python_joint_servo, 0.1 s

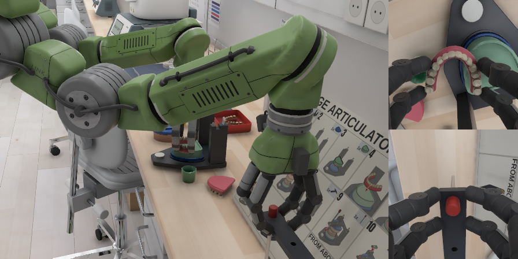R joints 34 -6 59 64 110 159 77, 437 -436 1010, 0 0 -100, 100 -1 0, 21, tips 18 -19 145, 18 19 145, -18 19 145, -18 -19 145. L joints -28 -19 61 63 132 132 48, 425 14 927, 0 0 -100, 38 93 0, 46, tips 18 31 146, 18 -30 146, -18 -37 146, -18 38 147. Torso joints 812. Base. Camera 150 -924 1396, 27 87 -41, 96 -28 4
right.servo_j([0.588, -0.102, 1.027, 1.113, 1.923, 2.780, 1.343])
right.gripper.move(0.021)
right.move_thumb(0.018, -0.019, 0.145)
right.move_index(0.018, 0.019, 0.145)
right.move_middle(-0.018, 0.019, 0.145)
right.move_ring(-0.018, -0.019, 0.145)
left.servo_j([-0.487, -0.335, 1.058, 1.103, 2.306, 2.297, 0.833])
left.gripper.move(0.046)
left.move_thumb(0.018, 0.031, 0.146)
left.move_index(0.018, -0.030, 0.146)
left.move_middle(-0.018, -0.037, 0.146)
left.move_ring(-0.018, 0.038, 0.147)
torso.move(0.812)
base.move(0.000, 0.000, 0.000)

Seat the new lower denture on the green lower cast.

right.servo_j([0.586, -0.105, 1.029, 1.116, 1.920, 2.778, 1.344])
right.gripper.move(0.006)
right.move_thumb(0.018, 0.003, 0.135)
right.move_index(0.020, -0.014, 0.128)
right.move_middle(-0.017, -0.016, 0.125)
right.move_ring(-0.017, 0.016, 0.125)
left.servo_j([-0.384, -0.310, 1.011, 1.127, 2.282, 2.319, 1.044])
left.gripper.move(0.031)
left.move_thumb(0.018, 0.028, 0.145)
left.move_index(0.018, -0.024, 0.145)
left.move_middle(-0.018, -0.023, 0.144)
left.move_ring(-0.018, 0.023, 0.145)
